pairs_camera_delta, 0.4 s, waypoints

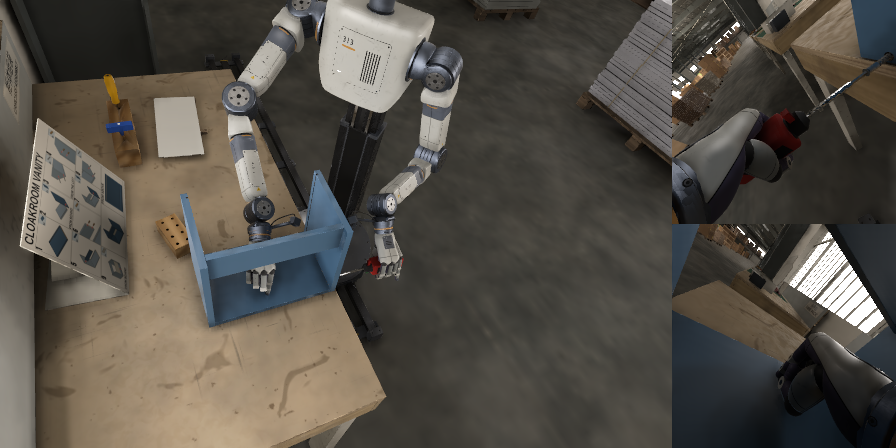R -192 184 1137, -7 92 39, 22 40 -89, 0, tips 21 44 80, 17 48 125, 6 43 74, -10 40 66, -22 39 60. L 134 157 1310, -15 76 64, -35 -64 68, 1, tips 14 -36 122, 21 -58 124, 4 -46 120, -12 -51 121, -28 -90 109. Base. Camera 1888, 16 -63 -76

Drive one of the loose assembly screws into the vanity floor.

R: position x=-3 y=+13 z=+20 rotation rx=+1.7 ry=-0.2 rz=+0.0 thumb thumb_x=+0 thumb_y=+0 thumb_z=+0 index index_x=+2 index_y=-12 index_z=-5 middle middle_x=+0 middle_y=+0 middle_z=+1 ring ring_x=+0 ring_y=+0 ring_z=+0 little little_x=+0 little_y=+0 little_z=+0 | L: position x=-9 y=+3 z=-5 rotation rx=+0.0 ry=+0.9 rz=-0.3 grip=-1 thumb thumb_x=+4 thumb_y=-25 thumb_z=-11 index index_x=-1 index_y=+14 index_z=-5 middle middle_x=+0 middle_y=-1 middle_z=+1 ring ring_x=+0 ring_y=+2 ring_z=-1 little little_x=+0 little_y=+1 little_z=+0 | base forward=+0 left=+0 turn_left=+0.0
